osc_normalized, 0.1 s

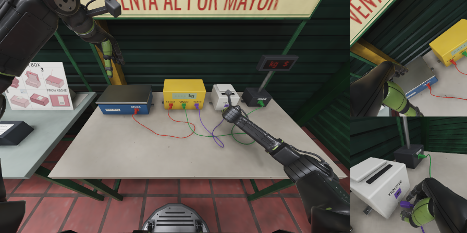R 646 -320 844, 68 17 -71, 24 -97 -1, 14, tips 15 26 124, 15 67 126, 6 44 74, -10 40 66, -21 39 60. L 545 221 1158, 0 0 -100, -100 0 0, 96, tips 15 12 123, 21 -106 124, 4 -106 125, -13 -107 122, -28 -104 102. Base. Camera 104 0 1342, 70 0 -71, 0 -100 0

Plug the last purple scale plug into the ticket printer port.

[0.009, -0.001, -0.004, 0.000, 0.000, 0.000, 0.71, 0.000, 0.000, 0.000, 0.000, 0.000, 0.000, 0.000, 0.000, 0.000, 0.000, 0.000, 0.000, 0.000, 0.000, 0.000, 0.000, 0.000, 0.000, 0.000, 0.000, 0.000, -1.00, 0.000, 0.000, 0.000, 0.000, 0.000, 0.000, 0.000, 0.000, 0.000, 0.000, 0.000, 0.000, 0.000, 0.000, 0.000, 0.000, 0.000, 0.000]
